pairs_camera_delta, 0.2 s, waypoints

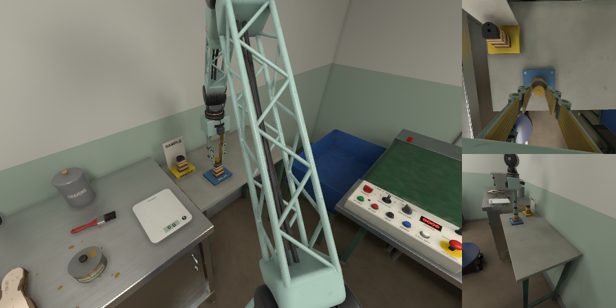R -75 16 1050, 0 80 60, 84 -32 43, 41. Camera 779, 0 -80 -60

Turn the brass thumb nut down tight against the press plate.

rotation rx=+0.0 ry=-16.8 rz=-12.6
